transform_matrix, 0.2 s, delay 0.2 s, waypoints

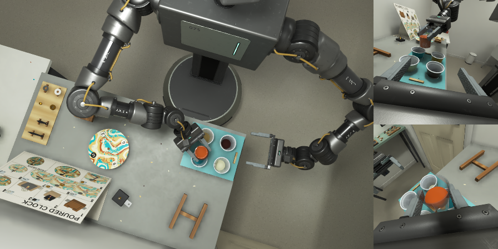R 470 81 172, 43 71 -55, 83 -56 -8, 56. L 392 269 157, 10 -99 -14, -99 -10 0, 110. Base. Camera 529 22 1344, -13 -3 -99, -29 96 1
right matrix: 0.364 0.825 0.432 0.470 0.424 -0.560 0.712 0.081 0.829 -0.076 -0.554 0.172; gripper: 0.056
left matrix: 0.010 -0.995 0.101 0.392 -0.136 -0.101 -0.985 0.269 0.991 -0.004 -0.136 0.157; gripper: 0.110
base: 0.000 0.000 0.000

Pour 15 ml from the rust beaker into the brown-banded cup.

right matrix: 0.590 0.769 0.247 0.459 0.449 -0.567 0.691 0.080 0.671 -0.297 -0.680 0.169; gripper: 0.051
left matrix: 0.011 -0.994 0.105 0.392 -0.136 -0.106 -0.985 0.268 0.991 -0.004 -0.137 0.158
